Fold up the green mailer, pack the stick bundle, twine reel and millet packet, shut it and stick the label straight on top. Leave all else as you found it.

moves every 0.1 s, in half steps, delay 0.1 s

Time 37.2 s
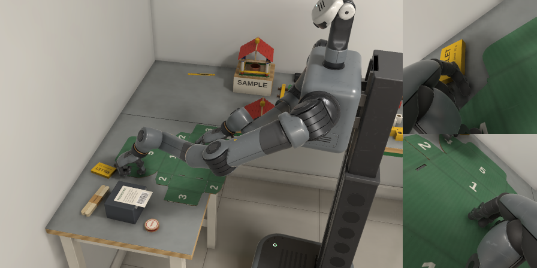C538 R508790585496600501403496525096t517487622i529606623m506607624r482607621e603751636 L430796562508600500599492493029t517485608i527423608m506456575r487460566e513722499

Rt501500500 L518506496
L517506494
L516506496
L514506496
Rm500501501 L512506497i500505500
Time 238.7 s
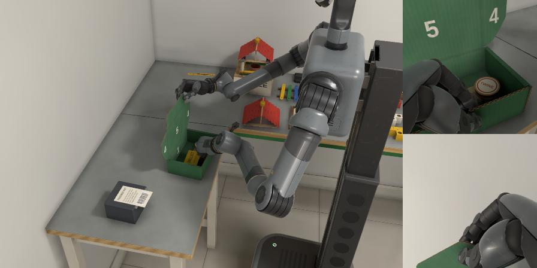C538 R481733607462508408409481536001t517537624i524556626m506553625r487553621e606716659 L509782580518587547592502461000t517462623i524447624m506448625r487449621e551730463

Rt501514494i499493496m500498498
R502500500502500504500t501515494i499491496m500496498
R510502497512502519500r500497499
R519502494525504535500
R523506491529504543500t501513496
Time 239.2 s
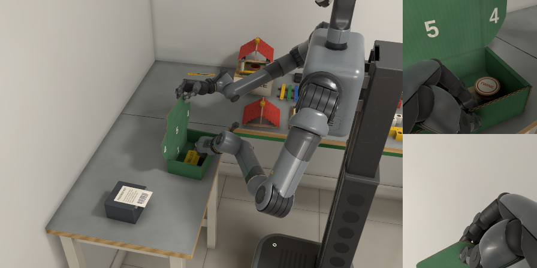C538 R481733606461509408410475536000t517539623i524556625m506553624r487549621e607718658 L509782580518587547592502461000t517462623i524447624m506448625r487449621e551730463

R523510489530504545500i499489496r500499499
R521514489532506548500
R521520489533508552500
R517526490533510554500
R515530490531510557500
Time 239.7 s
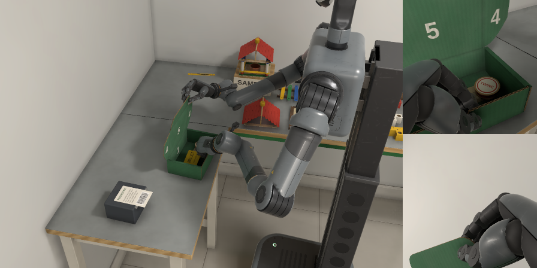C538 R487734605450514414433431527000t520541623i525559626m506551623r487547620e610726650 L509782580518587546592502461000t517462623i524447624m506448625r487449621e551730463

R511534493531510553500t495508496i499485495
R507538493528512549500
R503542496526512549500
R501542496526512549500t494504498i498481493
R498540498524510547500
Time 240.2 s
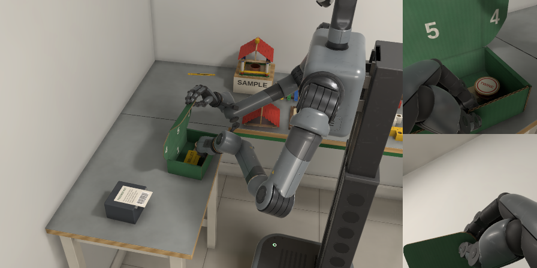C538 R490740603436506423479403510000t520545621i525561626m506555625r487549621e605732641 L509782580518587547592502461000t517462623i524447624m506448625r487449621e551730463

R496536499520506544500t497504499i499487496
R494526501514504529500t500503499i500498499m500498499r500497499
Rt502502499i500504501m500500499r500497499
Rt502501499i500505501m500501500r500498498
R500506498t501499499i500504500m500501499r500498498
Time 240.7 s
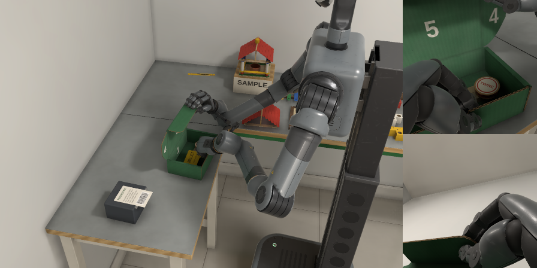C538 R490745603431495428511401496000t519542622i525559626m506557625r487555623e595734636 L509782580518587547592502461000t517462623i524447624m506448625r487449621e551730463

Rt500498500i500503500m500501499r500499499
Rt499493501i501505499m500504499r500504499
Rt498489502i501506499m500507499r499510498
Rt498489502i500504498m500507499r499510498
Rt499492501i500500498
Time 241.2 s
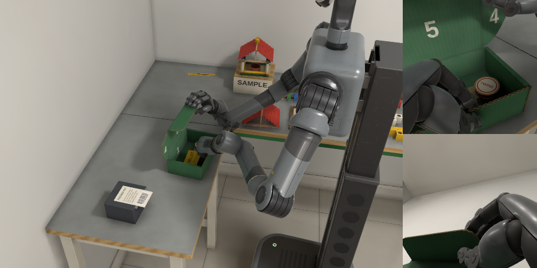C538 R490746603431496428510401496018t518534623i526570626m506566624r486563621e595734636 L509782580518587547592502461000t517462623i524447624m506448625r487449621e551730463

R500502502500500496500i500497498m500501500r500502500 Lt501485494i500505498r500504498
R506496515494500487500i500495499m500499501
R514492531489500475500t499498500i499493499m500498500r500499500
R519490540488500469500i499493499m500498500
R521490540488500467500i499493500 Lt501489496i500504498m500504498r500502499
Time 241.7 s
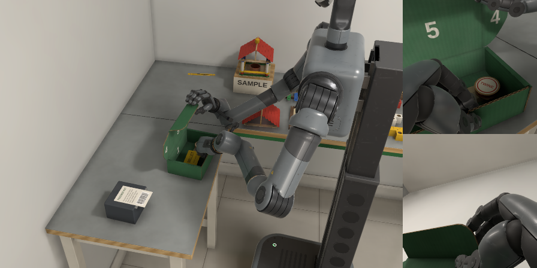C538 R491745606431500428500400500024t517528623i526570624m506567625r486567621e600733638 L509782580518587547592502461000t517462623i524447624m506448625r487449621e551730463

R519488540488500469500 Lt500496499i500501500m500502500r500501500
R519488536488500469500t500495500i500502500m500504500r500504500 Lt500501500i500499500m500499500r500499500
R514492529490506467500i501506500m500505500r500505500 Lt500501500i500499500m500499500r500499500
R509496521494512467500i501507500 Lt500501500i500498500m500498500r500498500
R508494517496516466500 Lt500502500i500497500m500497500r500497500
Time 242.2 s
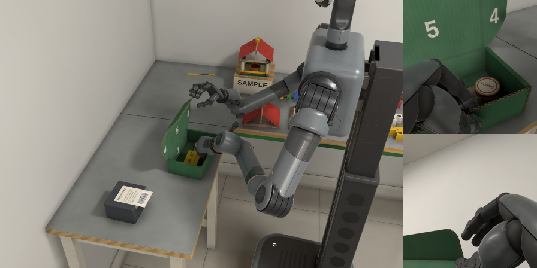C538 R496743616432513428470405511028t517524623i525567624m506570624r485570621e615730645 L509782580518587547592502461002t517464624i524446624m506447625r487448621e551730463

R508492513496516466500 Lt500505500i501494500m500493500r499493500
R506492513496514464500 Lt500511500i501489501m500487500r499486500
R504492516496514464500 Lt500512500i501488501m500486500r499489500
R504492516496516466500 Lt500507500i501491500m500490499r499490500
R504492516496516466500 L500496500r499494500e496496497
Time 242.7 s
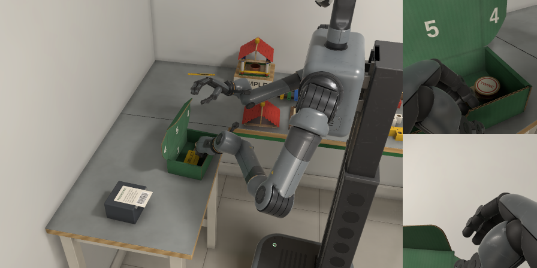C538 R497742621430533436443420520032t517523623i526571624m506571624r485572621e629726648 L509782580518587547592502461023t517474624i525434625m506434625r486436621e551730463

R502490516496514466500 L502480498e491490493
R502488514496514464500 L500460496e486486488
R500488514496516464500 L499442492e484480482
R500488514498516464500 L496434480502498500500t500501500i500499500m500499500r500499500e484474472
R498486514498514466500 L490452451504496500500
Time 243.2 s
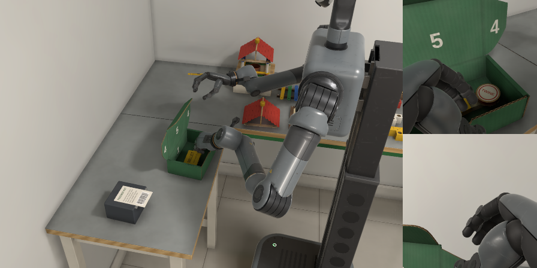C538 R498740625436553444424444533032t517523623i526571624m506571624r485572621e636722649 L509774579518587547592502461031t517477624i526430624m506429624r485430621e548727460

R498486512496514466500 L482474422504492500500r500499500
R496484513496516464500 L473480411504490500500
R493486511498516464500 L465476416504490500500
R487494510498514464500 L454470425506490499500e507442447
R484502504496514464500 L446462436506488499500
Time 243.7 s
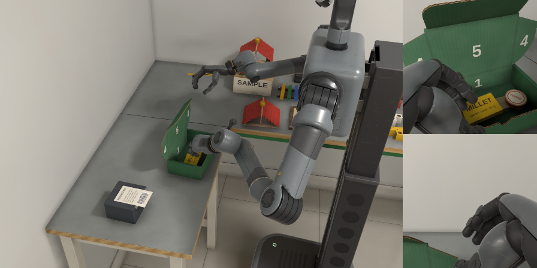C538 R498737629449570450416472546032t517523623i526571624m506571624r485572621e632717655 L503765560514585551595503468032t517477624i526429624m506429624r485429621e552716445

R481514496496514468500 L439456447504488500500
R483520490499512472500 L434450456504490500500
R491514491500506482500 L429448466504490500500
R498504496 L426446475506488499500
L424446485506488499500
